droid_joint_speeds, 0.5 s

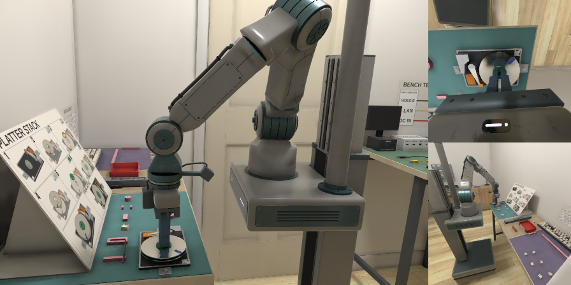R joints -86 46 -52 118 55 44 169, 370 315 37, 0 0 -100, -17 99 0, 6. Torso joints 500. Base. Camera 336 955 391, -10 -97 -22, -100 9 4

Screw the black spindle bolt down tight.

[0.00, 0.00, 0.00, 0.00, 0.00, 0.00, 0.01, 0.81, 0.000, 0.000, 0.000, 0.000]
